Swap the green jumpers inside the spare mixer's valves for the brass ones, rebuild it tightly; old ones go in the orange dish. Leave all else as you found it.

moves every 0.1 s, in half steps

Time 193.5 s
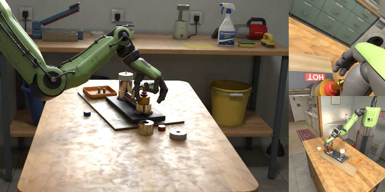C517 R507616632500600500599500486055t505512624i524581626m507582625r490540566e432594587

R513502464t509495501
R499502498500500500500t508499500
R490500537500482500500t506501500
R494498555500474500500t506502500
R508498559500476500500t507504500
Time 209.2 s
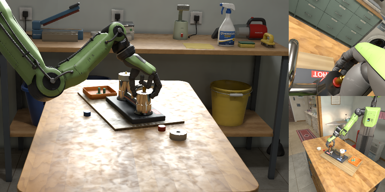C517 R503613635500600500599500489045t515516624i524577625m506577625r490543556e431595588

Rt500496500i500504500m500504500
Rt500495500i500505500m500505500r500498504
Rt500497500i500503500m500503500r500497506
Rr500497507
Rr500499506
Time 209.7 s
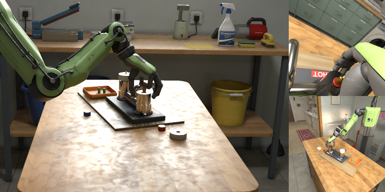C517 R503613635500600500599500489055t515512624i524582625m506582625r490540562e431595588

hold
hold
R500468500500504500500
R500436500500506500500t500498500i499503500m500503500
R503428498500508500500
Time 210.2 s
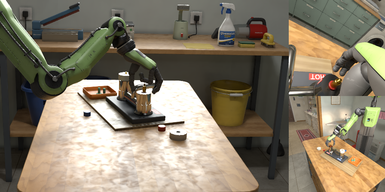C517 R503607635500600500599500487056t515511624i524582625m506582625r490540565e434593590

R507448489500510500500i500502500m500502500
R525484468500518500500
R540518447500528500500
R552544431500534500500
R556556423500536500500
